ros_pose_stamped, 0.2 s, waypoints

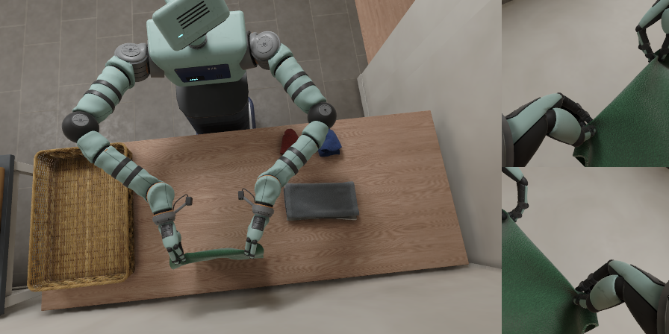R 743 -99 343, 77 15 -62, 61 11 78, 0, tips 14 31 105, 19 44 106, 4 43 106. L 745 104 343, 74 -25 -62, -59 20 -78, 1, tips 15 -35 103, 18 -49 105, 3 -48 104. Base. Camera 659 128 1186, -20 1 -98, 10 99 -1
right_pose: {position: {x: 0.7433, y: -0.0986, z: 0.3434}, orientation: {x: 0.575, y: 0.693, z: 0.336, w: 0.276}}
right_gripper: {position: 0.0002}
right_thumb: {thumb_x: 0.0138, thumb_y: 0.0309, thumb_z: 0.1049}
right_index: {index_x: 0.0192, index_y: 0.0443, index_z: 0.1062}
right_middle: {middle_x: 0.0035, middle_y: 0.0433, middle_z: 0.1058}
left_pose: {position: {x: 0.7446, y: 0.1043, z: 0.3427}, orientation: {x: -0.525, y: 0.732, z: -0.353, w: 0.254}}
left_gripper: {position: 0.0010}
left_thumb: {thumb_x: 0.0146, thumb_y: -0.0351, thumb_z: 0.1026}
left_index: {index_x: 0.0176, index_y: -0.0493, index_z: 0.1050}
left_middle: {middle_x: 0.0033, middle_y: -0.0480, middle_z: 0.1043}
base: {forward: 0.0000, left: 0.0000, turn_left: 0.000}

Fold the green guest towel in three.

right_pose: {position: {x: 0.7407, y: -0.0985, z: 0.3375}, orientation: {x: 0.575, y: 0.693, z: 0.336, w: 0.277}}
right_gripper: {position: 0.0000}
right_thumb: {thumb_x: 0.0142, thumb_y: 0.0503, thumb_z: 0.0974}
right_index: {index_x: 0.0166, index_y: 0.0314, index_z: 0.1009}
right_middle: {middle_x: 0.0040, middle_y: 0.0366, middle_z: 0.1023}
left_pose: {position: {x: 0.7420, y: 0.1052, z: 0.3364}, orientation: {x: -0.527, y: 0.730, z: -0.352, w: 0.255}}
left_gripper: {position: 0.0000}
left_thumb: {thumb_x: 0.0139, thumb_y: -0.0453, thumb_z: 0.0986}
left_index: {index_x: 0.0170, index_y: -0.0390, index_z: 0.1009}
left_middle: {middle_x: 0.0037, middle_y: -0.0448, middle_z: 0.1029}
base: {forward: 0.0000, left: -0.0002, turn_left: 0.000}
